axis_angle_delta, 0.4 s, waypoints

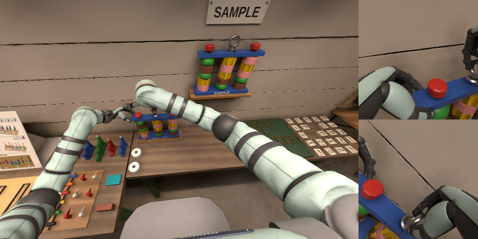R 535 72 215, 0 0 -100, 100 -7 0, 8, tips 8 25 104, 14 54 106, 5 36 62. L 536 185 179, 0 -70 -72, -100 1 0, 32, tips 13 -17 105, 17 -61 105, 4 -61 105. Base. Head -6 46. Camera 91 -6 632, 67 -7 -74, -10 -99 1

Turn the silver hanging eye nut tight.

right position: 0.1 -0.1 0.0; rotation: 0.00 -0.02 -1.00 21.3; gripper: 0.0; thumb: 0.9 0.3 0.0; index: -0.2 -0.3 -0.1; middle: 0.0 0.1 -0.1
left position: 0.0 0.1 0.0; rotation: 0.76 0.14 0.64 0.1; gripper: 1.6; thumb: 0.0 -1.2 -0.3; index: 0.0 0.7 -0.1; middle: 0.0 0.4 -0.1
base: 0.0 0.0 0.0
